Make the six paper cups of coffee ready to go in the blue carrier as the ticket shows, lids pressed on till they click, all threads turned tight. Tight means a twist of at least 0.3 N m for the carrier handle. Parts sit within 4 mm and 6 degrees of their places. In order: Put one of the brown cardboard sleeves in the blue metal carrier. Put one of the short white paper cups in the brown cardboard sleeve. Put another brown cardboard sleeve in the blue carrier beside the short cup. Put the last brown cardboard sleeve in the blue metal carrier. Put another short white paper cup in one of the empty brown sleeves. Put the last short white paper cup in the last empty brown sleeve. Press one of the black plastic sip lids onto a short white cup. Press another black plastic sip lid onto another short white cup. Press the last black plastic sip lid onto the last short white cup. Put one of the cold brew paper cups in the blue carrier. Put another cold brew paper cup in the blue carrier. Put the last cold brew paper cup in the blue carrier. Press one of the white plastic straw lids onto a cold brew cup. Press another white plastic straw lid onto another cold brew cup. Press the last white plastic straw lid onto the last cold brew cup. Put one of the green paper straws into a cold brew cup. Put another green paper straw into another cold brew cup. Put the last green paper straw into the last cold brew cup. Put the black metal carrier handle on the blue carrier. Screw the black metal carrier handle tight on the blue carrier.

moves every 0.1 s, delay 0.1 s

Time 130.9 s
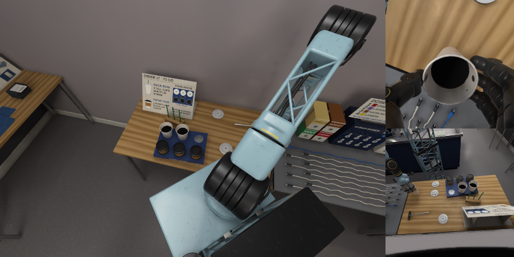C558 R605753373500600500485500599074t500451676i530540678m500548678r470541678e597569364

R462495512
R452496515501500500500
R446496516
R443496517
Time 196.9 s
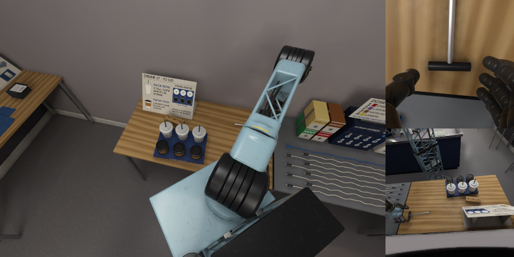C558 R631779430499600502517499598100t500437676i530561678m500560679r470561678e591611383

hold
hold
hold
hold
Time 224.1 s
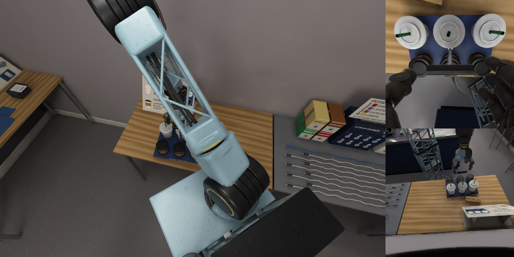C558 R478718392499600500597501475115t500432676i530565678m500571678r470565678e461542346

R501477501m500498500e497487481
R501487500m500497500e498493489
R500495500m500497500e498498495
Rm500497500e498501498
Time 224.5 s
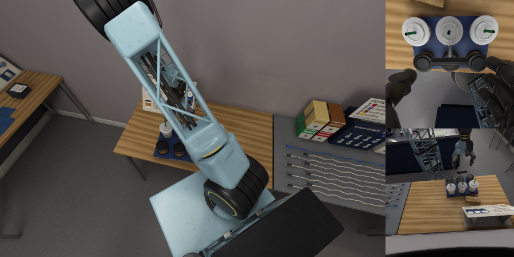C558 R478710392499600500597501475112t500432676i530565678m500568678r470565678e460538341

hold
hold
hold
hold
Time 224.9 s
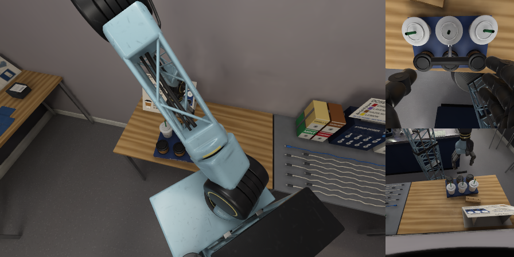C558 R478710392500600500597500475110t500432676i530565678m500566678r470565678e460538340

hold
hold
hold
hold
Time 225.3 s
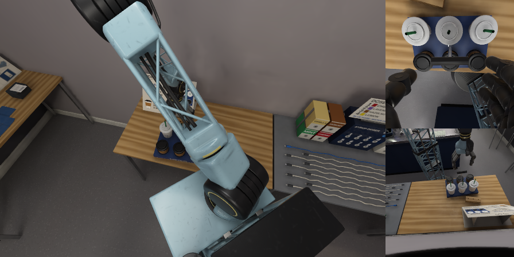C558 R478710392500600500597500475110t500432676i530565678m500566678r470565678e460538341

hold
hold
hold
hold
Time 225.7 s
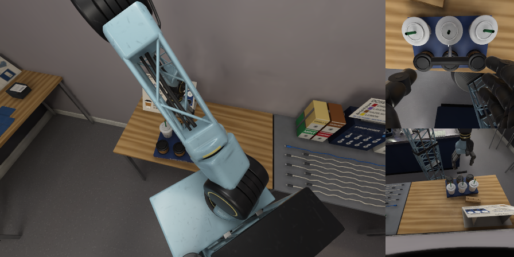C558 R478710392500600500597500475110t500432676i530565678m500566678r470565678e460539341

hold
hold
hold
hold
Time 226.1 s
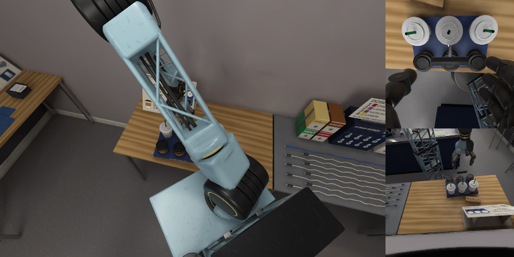C558 R478710392500600500597500475110t500432676i530565678m500566678r470565678e460538341

done
